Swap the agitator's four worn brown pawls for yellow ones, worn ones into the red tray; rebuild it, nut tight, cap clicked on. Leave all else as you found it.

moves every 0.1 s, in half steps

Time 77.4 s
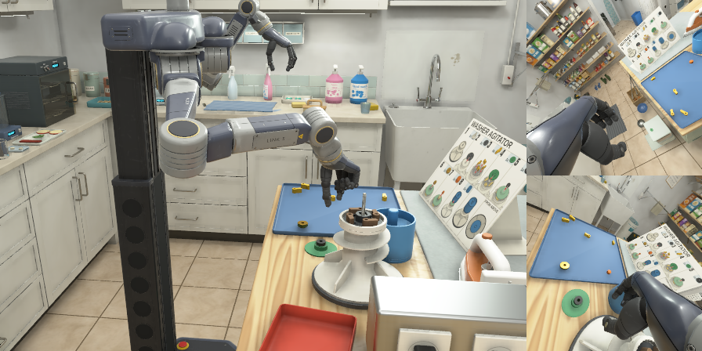C520 R545614530500600500562500579020t515522624i515571625m506543574r490541565l478539559e462566475 L515558697500600500401500511040t515481624i521426625m504425625r488425622l473423609e447568719

R533404419502494500500t500498500i500503500r500500501
R533414415500494500500t499496501m500500502l500500501
R533430415500494500500
R529458425500494500500e526472501
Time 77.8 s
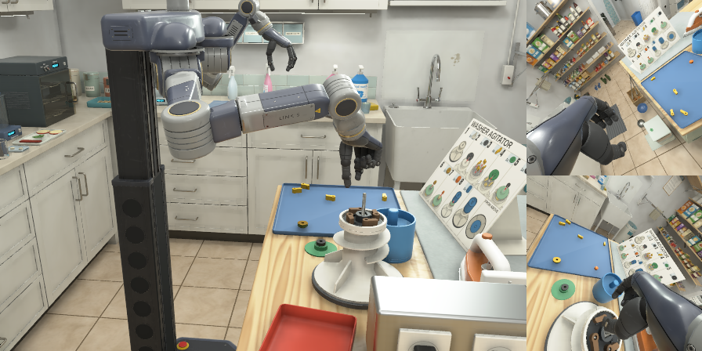C520 R553595511500600501558499581023t515521624i515573625m506543574r490540566l479539560e466557473 L515558697500600500401500511040t515481624i521426625m504425625r488425622l473423609e447569719

R522484439
R513508463
R503522486498500500500
R498518496
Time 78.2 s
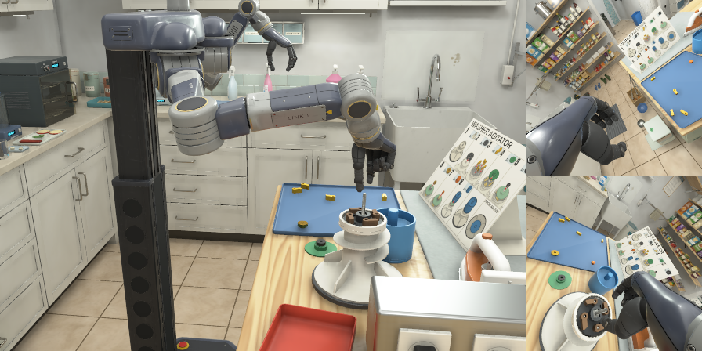C520 R556596503500600501557500582023t515520624i515574625m506543575r490541566l478539560e469556474 L515558697500600500401500511040t515481624i521426625m504425625r488425622l473423609e447569719

R498506500
hold
hold
hold
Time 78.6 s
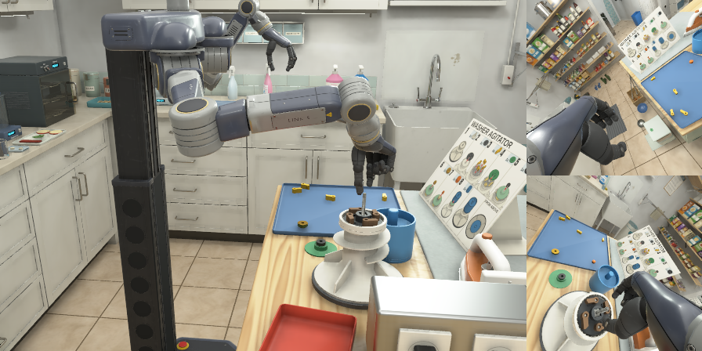C520 R556597502500600500557500582023t515520624i515574625m506543575r490541566l478539560e469557474 L515558697500600500401500511040t515481624i521426625m504425625r488425622l473423609e447569719

R498518500
R498540500
R498556498500498500500e502526506
R498562498t500506500i499496500e500526506
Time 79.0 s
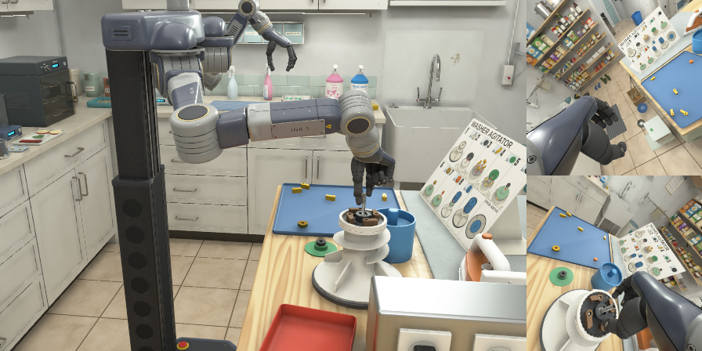C520 R556605502500600500556500583023t515520624i515574625m506543575r490541566l478539560e469561475 L515558697500600500401500511040t515481624i521426625m504425625r488425622l473423609e447569719

R498554500e500524506
R498538502t500506500i500496500
R498520502i500495500
R496506500t501505499i501496499m500500499r500500499
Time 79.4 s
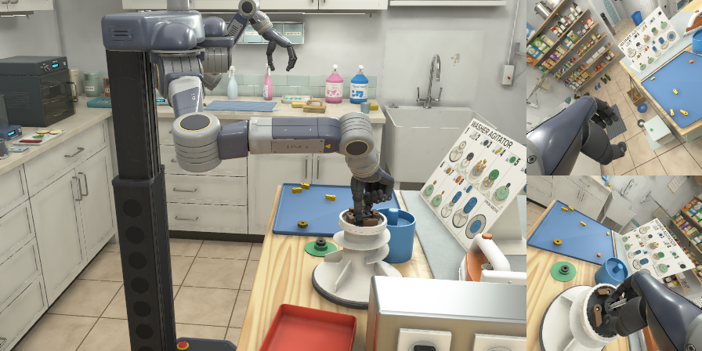C520 R557613502500600500556500583017t515525625i515570625m506543574r490541566l478539560e468565476 L515558697500600500401500511040t515481624i521426625m504425625r488425622l473423609e447569719

Rt501509498i501492498m500500497r500500497l501500498
Rt501511497i501491498
Rt501512497i501489498m500500497r500500497l501500497
Rt501513497i502488498m500500497r500500497
R496496502t501513497i502487497m500500497l501500498
